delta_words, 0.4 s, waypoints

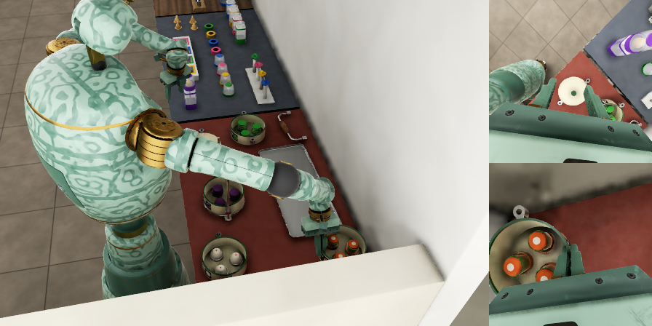R 263 1249 842, 9 90 -42, -98 0 -21, 4. L -256 1103 1472, -14 98 15, 71 -1 70, 54. Base. Camera 2134, 1 71 70, 100 -2 0

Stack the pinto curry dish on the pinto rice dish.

R left 58 up 115 away 76 tipaway 0 close 4 L right 0 tipaway 0 B500500500
